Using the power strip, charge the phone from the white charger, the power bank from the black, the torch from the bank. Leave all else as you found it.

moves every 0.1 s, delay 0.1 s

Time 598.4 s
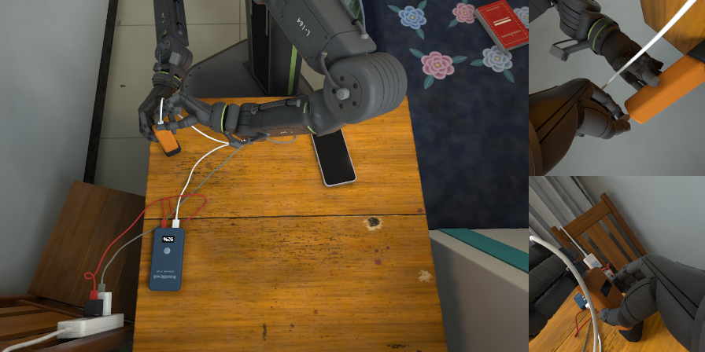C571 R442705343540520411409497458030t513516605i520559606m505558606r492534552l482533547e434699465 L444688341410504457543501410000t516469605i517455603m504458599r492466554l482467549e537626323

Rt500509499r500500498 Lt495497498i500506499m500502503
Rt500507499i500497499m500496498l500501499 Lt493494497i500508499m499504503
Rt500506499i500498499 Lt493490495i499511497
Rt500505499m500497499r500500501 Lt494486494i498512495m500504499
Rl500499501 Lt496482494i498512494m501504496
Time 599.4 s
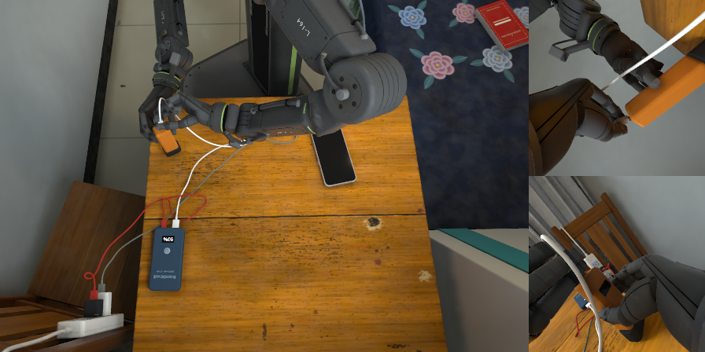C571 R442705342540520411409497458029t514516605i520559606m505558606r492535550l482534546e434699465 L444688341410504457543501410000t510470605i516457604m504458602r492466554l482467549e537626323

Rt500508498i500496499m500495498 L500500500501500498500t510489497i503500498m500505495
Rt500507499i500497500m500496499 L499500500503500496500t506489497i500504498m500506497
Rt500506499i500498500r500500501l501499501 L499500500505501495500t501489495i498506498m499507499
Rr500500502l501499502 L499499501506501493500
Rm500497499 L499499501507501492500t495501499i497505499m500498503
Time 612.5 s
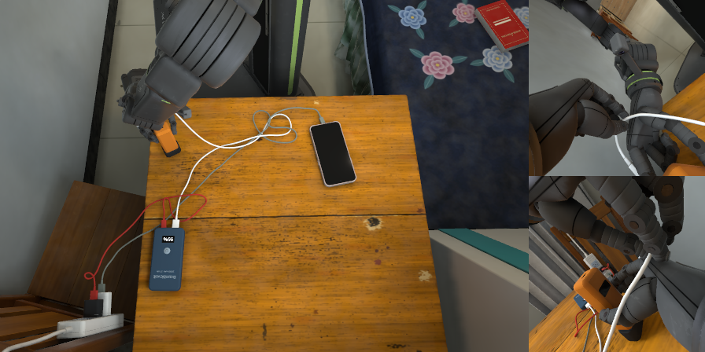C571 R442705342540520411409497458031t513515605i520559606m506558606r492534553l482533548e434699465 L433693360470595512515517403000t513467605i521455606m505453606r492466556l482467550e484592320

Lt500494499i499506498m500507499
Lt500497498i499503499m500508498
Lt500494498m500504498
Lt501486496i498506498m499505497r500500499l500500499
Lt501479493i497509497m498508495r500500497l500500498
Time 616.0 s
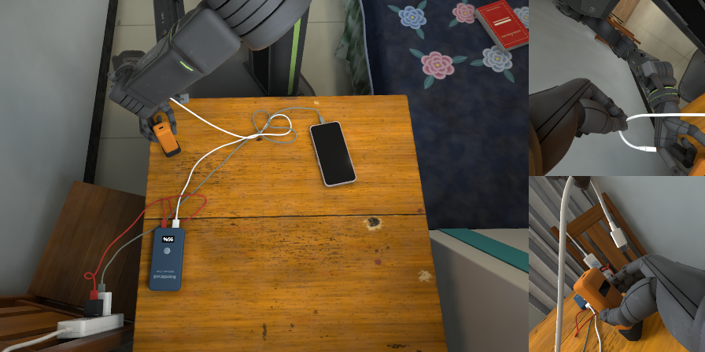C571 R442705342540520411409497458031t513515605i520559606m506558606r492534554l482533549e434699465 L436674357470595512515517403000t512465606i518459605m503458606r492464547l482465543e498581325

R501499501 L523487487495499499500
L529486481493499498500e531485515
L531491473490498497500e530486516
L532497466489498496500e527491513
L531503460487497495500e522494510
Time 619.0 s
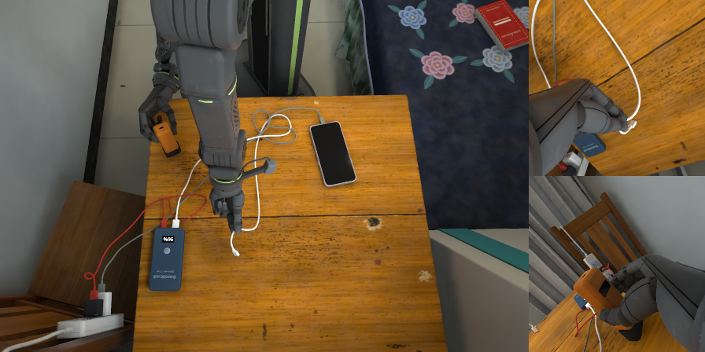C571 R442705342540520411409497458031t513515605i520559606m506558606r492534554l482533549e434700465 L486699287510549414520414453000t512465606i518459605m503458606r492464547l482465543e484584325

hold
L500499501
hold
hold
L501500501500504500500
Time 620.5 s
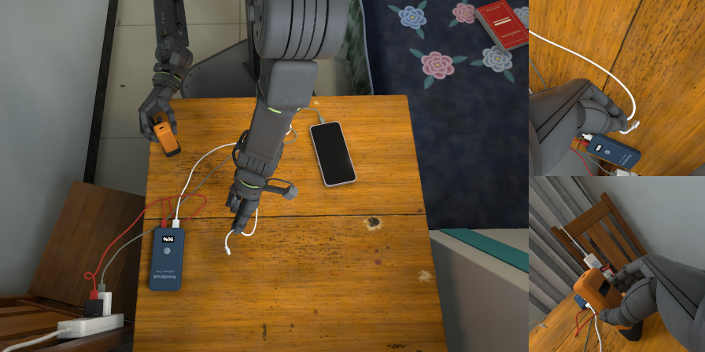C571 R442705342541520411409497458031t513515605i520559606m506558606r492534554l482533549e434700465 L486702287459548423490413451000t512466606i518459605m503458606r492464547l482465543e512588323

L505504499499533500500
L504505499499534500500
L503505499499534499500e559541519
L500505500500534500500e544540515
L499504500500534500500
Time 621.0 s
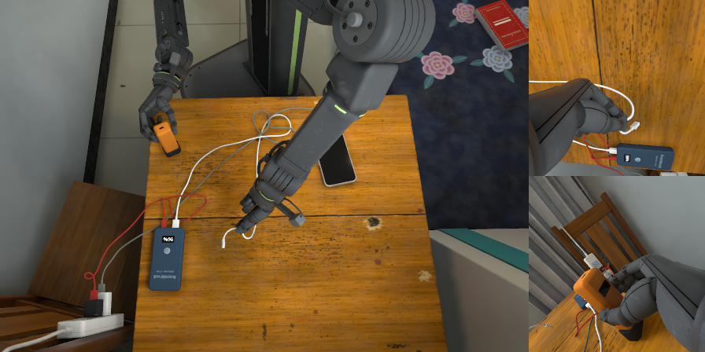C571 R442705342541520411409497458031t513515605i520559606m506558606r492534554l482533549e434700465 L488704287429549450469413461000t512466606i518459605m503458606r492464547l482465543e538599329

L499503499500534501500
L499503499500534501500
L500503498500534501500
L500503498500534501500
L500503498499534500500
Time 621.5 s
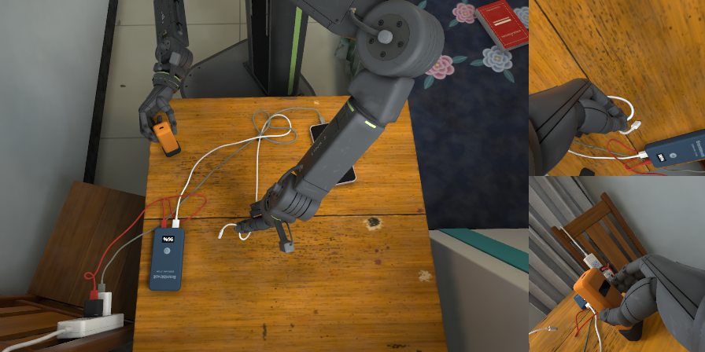C571 R442705342540520411409497458031t513515605i520559606m506558606r492534554l482533549e434699465 L487706287414549488454414479000t512465606i518459605m503458606r492464547l482465543e546611331

L500503498499534500500
L500503498499532500500
L500503498500529500500
L500502499500524500500
L499501500500519500500
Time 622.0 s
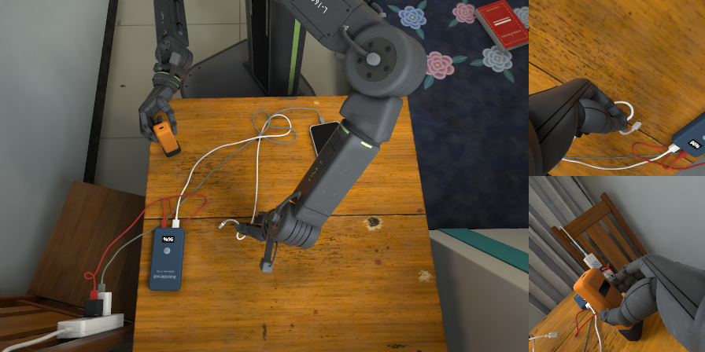C571 R442705342540520411409497458031t513515605i520559606m506558606r492534554l482533549e434699465 L488708288417549527450414501000t512465606i518459605m503458606r492464547l482465543e542618327

hold
L500500501500506500500
hold
hold
hold
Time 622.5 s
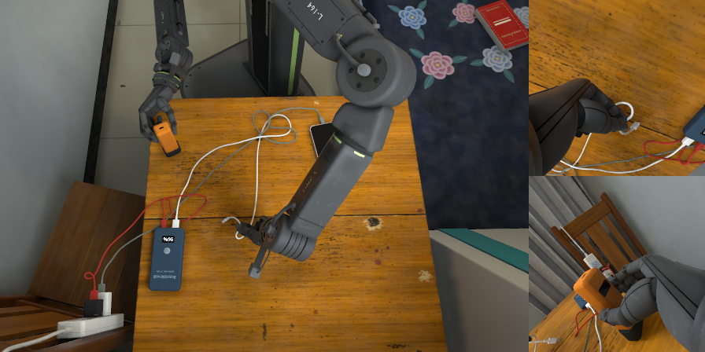C571 R442705342540520411409497458031t513515605i520559606m506558606r492534554l482533549e434699465 L488708288423549541451414510000t512465606i518459605m503458606r492464547l482465543e540620325

hold
L500501502
L501504504
L501507505
L501510507
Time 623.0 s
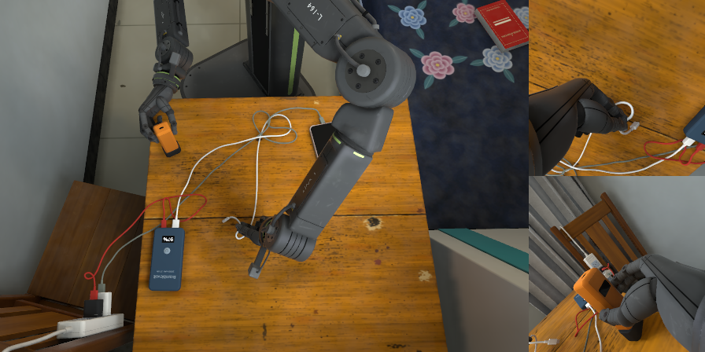C571 R442705342540520411409497458031t513515605i520559606m506558606r492534554l482533549e434699465 L488708288423549541451414510000t512465606i518459605m503458606r492464547l482465543e540621325

L501512508
L502513508
L502513508
L502512507
L501509506
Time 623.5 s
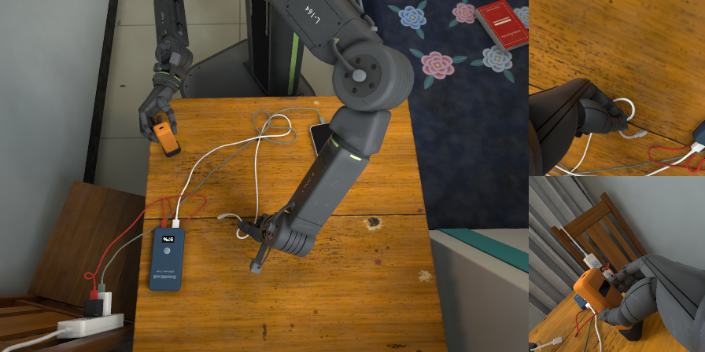C571 R442705342540520411409497458031t513515605i520559606m506558606r492534554l482533549e434699465 L488714290423548541451413510000t512465606i518459605m503458606r492464547l482465543e539622325

L501507505
hold
hold
hold
hold
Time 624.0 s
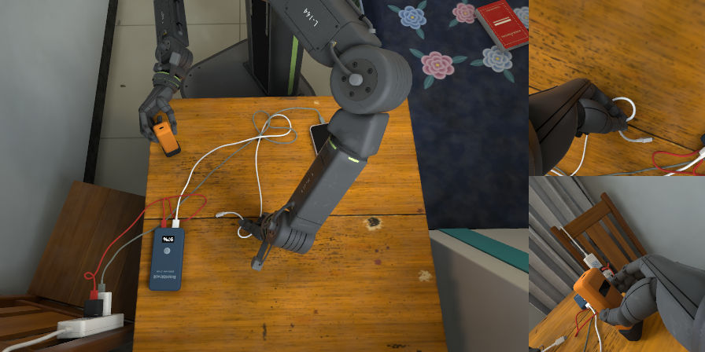C571 R442705342540520411409497458031t513515605i520559606m506558606r492534554l482533549e434699465 L489717292423548541451414510000t512465606i518459605m503458606r492464547l482465543e539623324

L500498501m501508495
L500497501t502485494i500505498m501504496r500501501l500500501
L500496501t501498498i502496500m501496499r500502505l500501502
L500496501t500508499i502489501m500490500l501502506
L501496500t500508499i501486501m500490500l500501504
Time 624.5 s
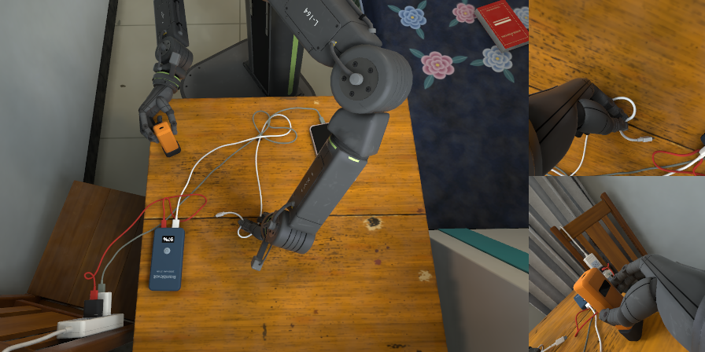C571 R442705342540520411409497458031t513515605i520559606m506558606r492534554l482533549e434699465 L489717292423549541451414510000t513466606i519458605m505457605r492465548l482465543e539622325

L503496499t500508499i501487499r500500502
L505496498t500504500i500496499m500498500r500500502l500500501
L507495498t500501500i500501499l501501502
L508494497r500500502
L509493497r500500502
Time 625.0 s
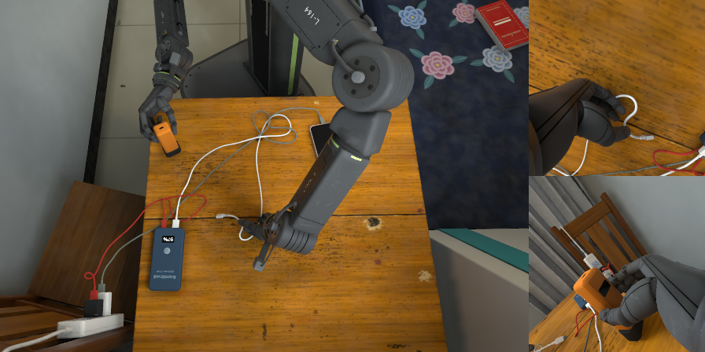C571 R442705342540520411409497458031t513515605i520559606m506558606r492534554l482533549e434699465 L490715291423549541451414510016t512475604i520446605m505447605r492466553l482467549e539622325

L510493496
L511492495
L512491494
L513491494
L510493496
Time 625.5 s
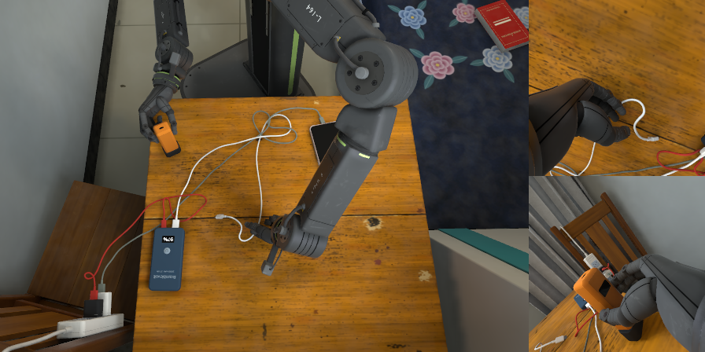C571 R442705342540520411409497458031t513515605i520559606m506558606r492534554l482533549e434699465 L494713289423549541451414510015t513474604i520447605m505447605r492466555l482468550e540620326

hold
hold
hold
hold
hold
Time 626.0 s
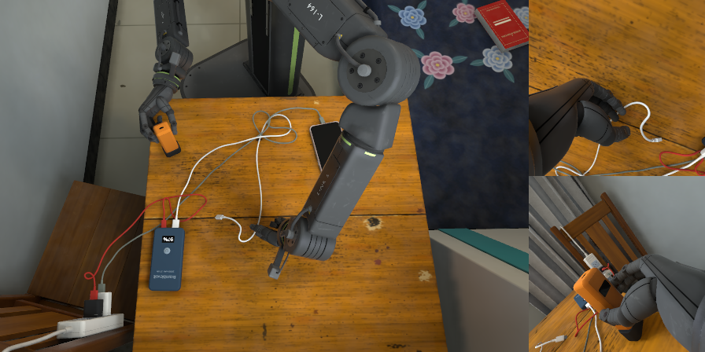C571 R442705342540520411409497458031t513515605i520559606m506558606r492534554l482533549e434699465 L496711288423549541451414510015t513474604i520447605m505447605r492466555l482468550e541620326

hold
hold
hold
hold
hold
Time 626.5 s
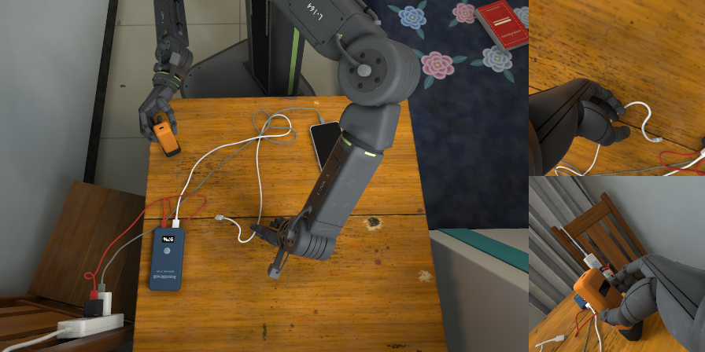C571 R442705342540520411409497458031t513515605i520559606m506558606r492534554l482533549e434699465 L496711288423549541451414510015t513474604i520447605m505447605r492466555l482468550e541620326

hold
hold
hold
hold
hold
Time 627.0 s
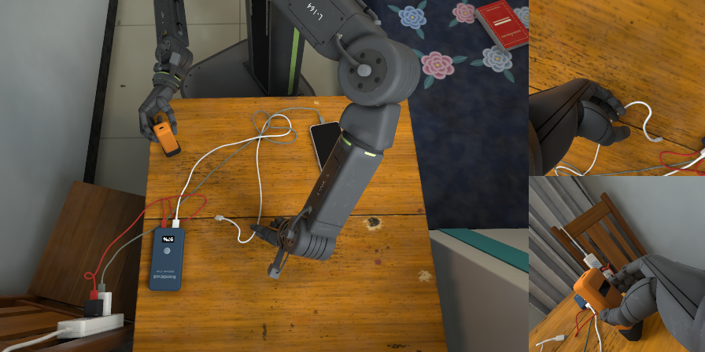C571 R442705342540520411409497458031t513515605i520559606m506558606r492534554l482533549e434699465 L496711288423549541451414510015t513474604i520447605m505447605r492466555l482468550e541620326

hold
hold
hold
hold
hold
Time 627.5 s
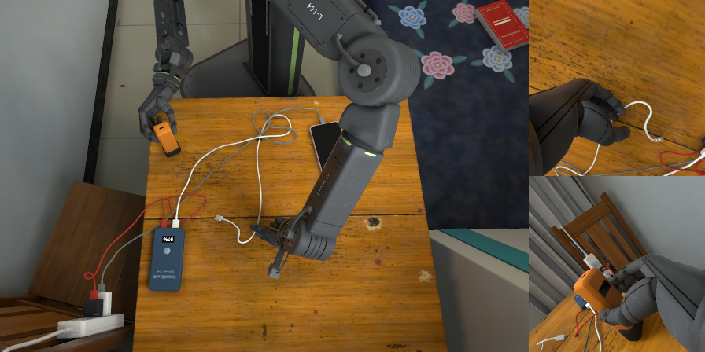C571 R442705342540520411409497458031t513515605i520559606m506558606r492534554l482533549e434699465 L496711288423549541451414510015t513474604i520447605m505447605r492466555l482468550e541620326

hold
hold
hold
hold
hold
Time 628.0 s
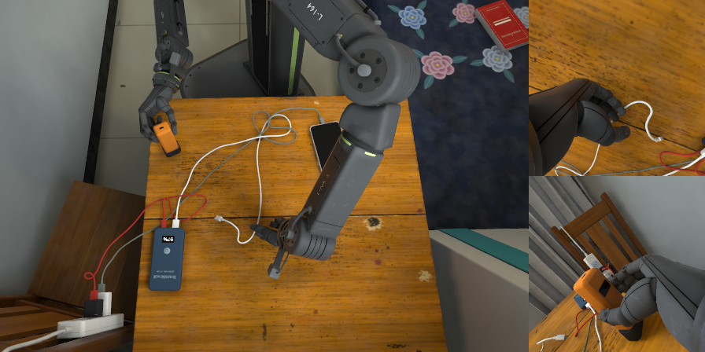C571 R442705342540520411409497458031t513515605i520559606m506558606r492534554l482533549e434699465 L496711288423549541451414510015t513474604i520447605m505447605r492466555l482468550e541620326

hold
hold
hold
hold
L496496502498505498500t500501500i500499500m500498500
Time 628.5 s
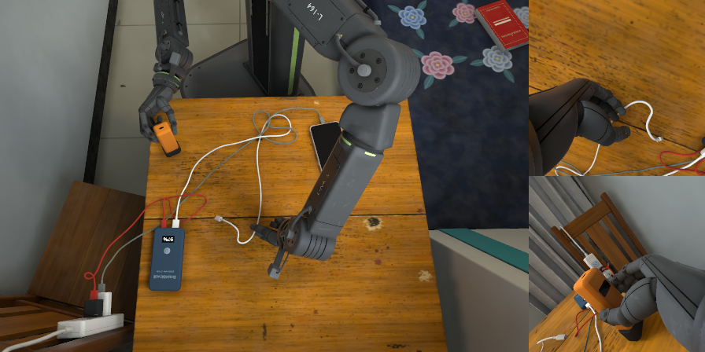C571 R442705342540520411409497458031t513515605i520559606m506558606r492534554l482533549e434699465 L496711288423549541451414510015t513474604i520447605m505447605r492466555l482468550e541620326

L490493502496510495500t500503500i500498500m500497500
L483488503494516492500
L478485504493521489500
L475483505492525486500i500499500
L473483505491528485500
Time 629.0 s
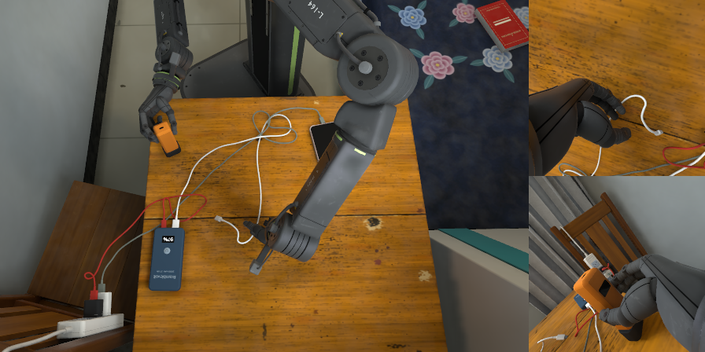C571 R442705342540520411409497458031t513515605i520559606m506558606r492534554l482533549e434699465 L492709289434556549447418521020t512477604i520445605m505444605r492466555l482468550e540619326

L472486505490529484500
L472490505489529484500
L474497504489529484500
L476503504489529485500
L480507504491525487500
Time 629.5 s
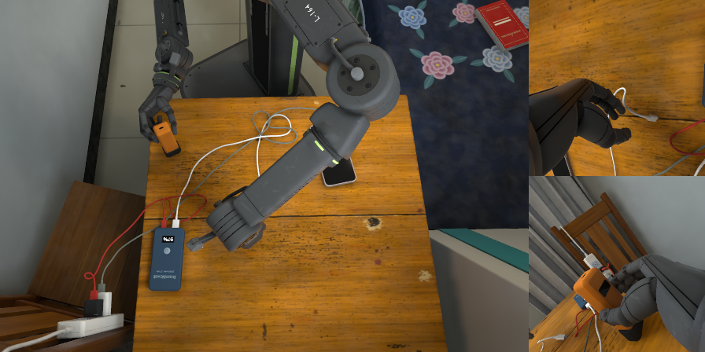C571 R442705342540520411409497458031t513515605i520559606m506558606r492534554l482533549e434699465 L483705291470574560446435553020t512477604i520444605m505444605r492466555l482468550e535623322

L484508504493521489500
L487508505494517491500e484513492
Re501499499 L488508505494517491500e480502491
L485509505493520489500e473497488
Re501500499 L482511505491525487500e464492486
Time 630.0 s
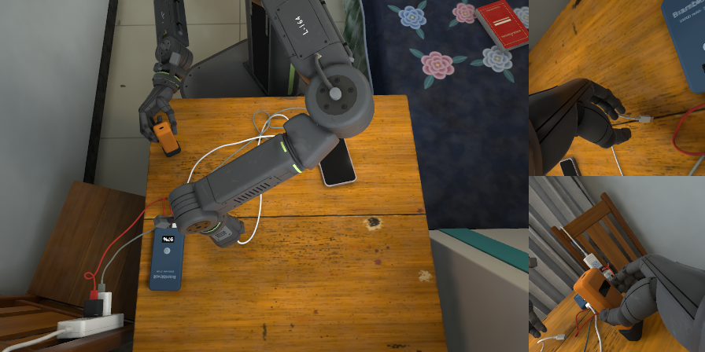C571 R442705342540520411409497458031t513515605i520559606m506558606r492534554l482533549e434699465 L477708292500582557456449574020t512477604i520444605m505444605r492466555l482468550e528629319

L482510503490527485500e462491486
L484509503490525486500e463492488
L488508503492520488500e470494492
L491506503494515491500e475496494
L495504503497509495500
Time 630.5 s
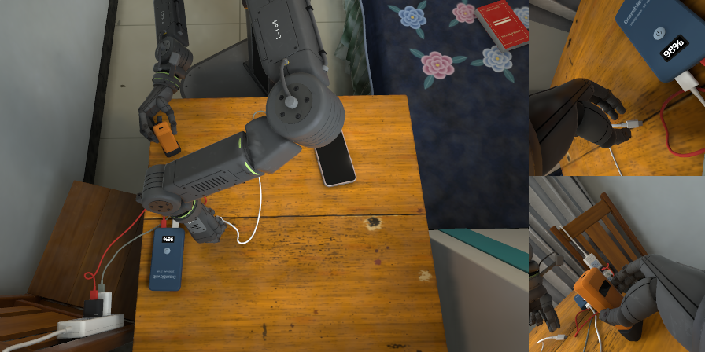C571 R442705342540520411409497458031t513515605i520559606m506558606r492534554l482533549e434700465 L471713293532585541475465590020t512477604i520444605m505444605r492466555l482468550e514627314

hold
L499500502
L500499501
hold
hold
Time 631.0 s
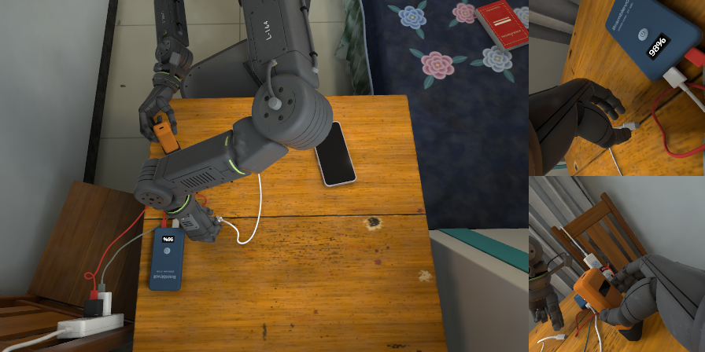C571 R442705342540520411409497458031t513515605i520559606m506558606r492534554l482533549e434700465 L470714294539585537481468593020t512477604i520444605m505444605r492466555l482468550e510627313

L502500502
L504501503499501500500
L506502504499502500500
L508503506
L508504506500502500500
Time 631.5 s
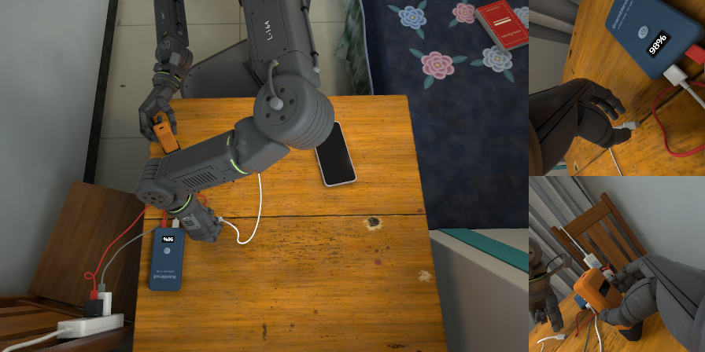C571 R442705342540520411409497458031t513515605i520559606m506558606r492534554l482533549e434700465 L471715294539585536482469593020t512477604i520444605m505444605r492466555l482468550e511627314

L507506506
L506507505
L505507506500501500500
L504505506
L503503507
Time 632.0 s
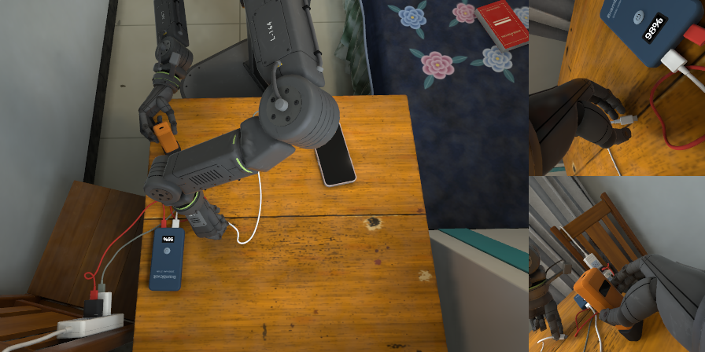C571 R442705342540520411409497458031t513515605i520559606m506558606r492534554l482533549e434700465 L473717296540585535484469594020t512477604i520444605m505444605r492466555l482468550e513627314

L502501507
L501500507
L501499508
L501499508
hold
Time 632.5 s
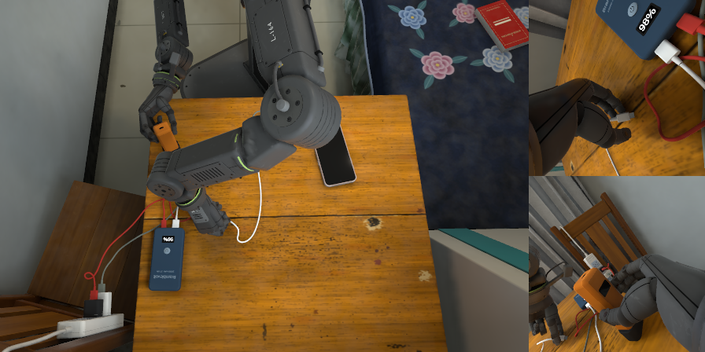C571 R442705342540520411409497458031t513515605i520559606m506558606r492534554l482533549e434700465 L474718298540585535484469594020t512477604i520444605m505444605r492466555l482468550e514628314

L500499504
hold
hold
hold
hold
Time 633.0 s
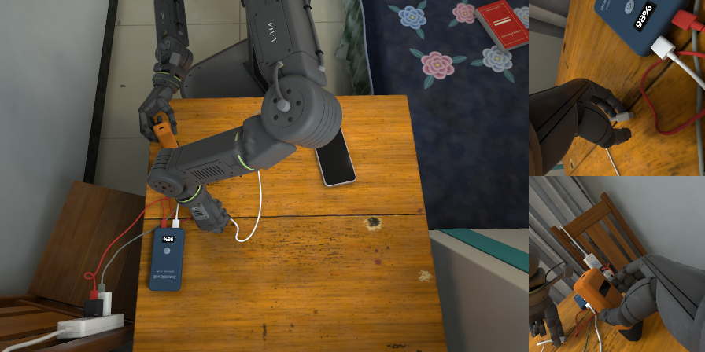C571 R442705342540520411409497458031t513515605i520559606m506558606r492534554l482533549e434700465 L474718300540585535484469594020t512477604i520444605m505444605r492466555l482468550e514628314

hold
L500499501501501499500t500497500i500503500m500503500
L500499500502502498500t501494499i499502500m500503499
L499499500504504496500t502478492i498510497m500510496r500500498l500499499
L499500499505506495500t500497500i500501500m500501500r500500501l500499500
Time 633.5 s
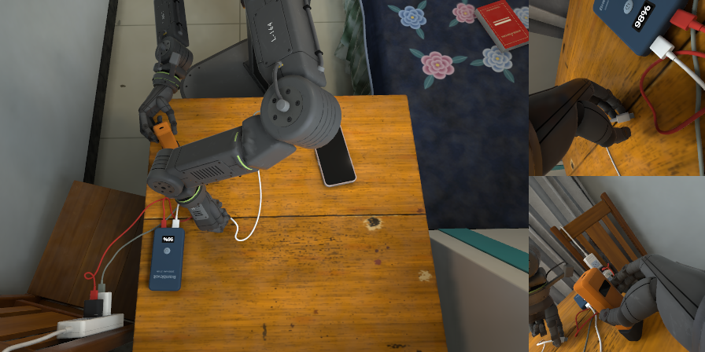C571 R442705342540520411409497458031t513515605i520559606m506558606r492534554l482533549e434700465 L474718300541584535485468594016t513475604i520446605m505446605r492466555l482468550e513628314

L498500499506507494500t501486494i499508497m500507497r500500499l500499499
L498500499507508493500t503480490i499512495m499510495r500500498l500500498
L498500499507508493500t502483492i499509497m500509496
L498500499507508493500t502488495i499507498m500507497r500500498l501500498
L499501499507508494500t501492497i499505499m500505499r500500498l501499498
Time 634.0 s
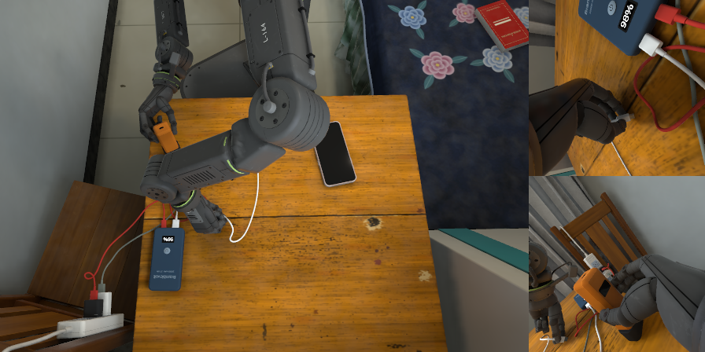C571 R442705342540520411409497458031t513515605i520559606m506558606r492534554l482533549e434700465 L474719299551577538491461592001t513464601i520451604m505451603r492466553l482467548e509628313

L499501499506507494500t501496499i499503499m500503499r500500498e485498498
L499501500505506495500t501499500i500501500m500501500r500500498l500500498
L499500500504504497500t501501500i500499500r500500498l500500498
L500500501502503498500t501502501i500498501m499500500
L500499501i500499501m500501500r500499499
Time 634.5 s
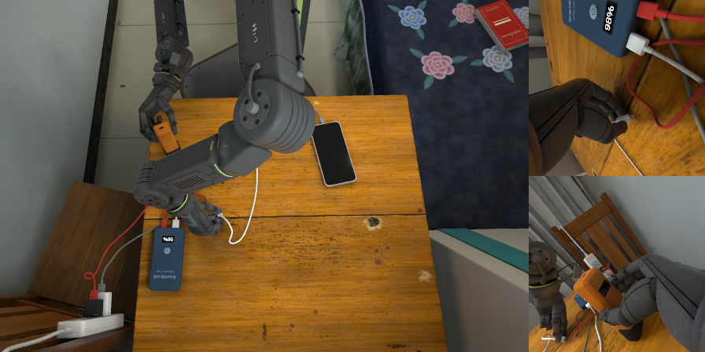C571 R442705342540520411409497458031t513515605i520559606m506558606r492534554l482533549e434700465 L473719298560570539495455589003t513467603i519451604m505451604r492466550l482466545e504628312

Lt501501501m500500501r500499500l500500501
Lt500501500r500499502l500500502
Lt499501500
Lt499502501i501499500m500498500r500500502l500500502
Lt500496499i500502499m500502499r500501502
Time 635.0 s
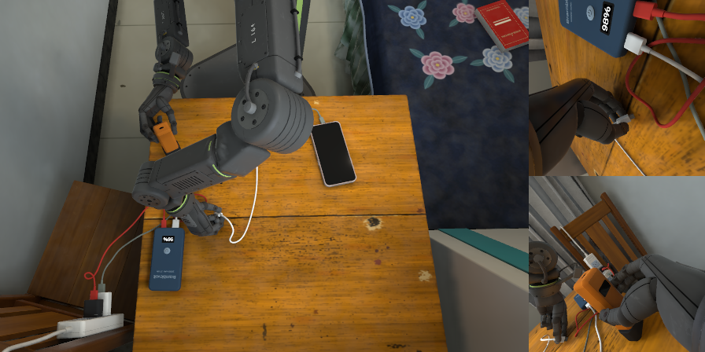C571 R442705342540520411409497458031t513515605i520559606m506558606r492534554l482533549e434700465 L473719298561569539496454589007t513469603i519450605m505450605r492465551l482466546e503628312

Lt501489497i499505499m500505498r499500500
Lt502485495i499507498m500508497r499500498l500500499
Lt502486494i499508497m499507497r500500498l500500498
Lt502483492i499509496m499509496r500500498
Lt502481491i498510496m499510495r500499498l501499498
